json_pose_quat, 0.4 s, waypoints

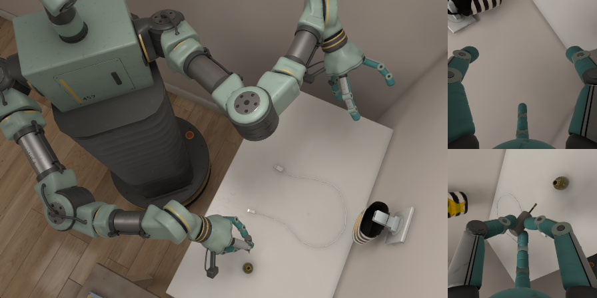R 602 238 176, 33 59 -74, -59 -48 -65, 16, tips 0 -18 146, 10 6 144, -15 10 146. L 374 621 330, 71 33 -63, -56 -27 -78, 134, tips 0 75 147, 65 -38 146, -65 -37 147. Camera 647 180 1111, -31 9 -95, 32 95 -1
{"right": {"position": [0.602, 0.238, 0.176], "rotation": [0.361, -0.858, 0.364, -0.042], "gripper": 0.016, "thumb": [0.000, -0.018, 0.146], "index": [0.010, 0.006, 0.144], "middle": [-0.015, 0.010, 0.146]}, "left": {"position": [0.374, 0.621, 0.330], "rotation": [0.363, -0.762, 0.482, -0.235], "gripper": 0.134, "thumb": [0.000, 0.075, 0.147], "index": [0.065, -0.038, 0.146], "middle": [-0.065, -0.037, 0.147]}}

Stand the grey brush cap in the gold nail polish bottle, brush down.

{"right": {"position": [0.648, 0.225, 0.163], "rotation": [0.358, -0.740, 0.564, 0.069], "gripper": 0.001, "thumb": [0.000, -0.015, 0.145], "index": [0.009, 0.006, 0.144], "middle": [-0.011, 0.005, 0.144]}, "left": {"gripper": 0.133, "middle": [-0.064, -0.037, 0.146]}}
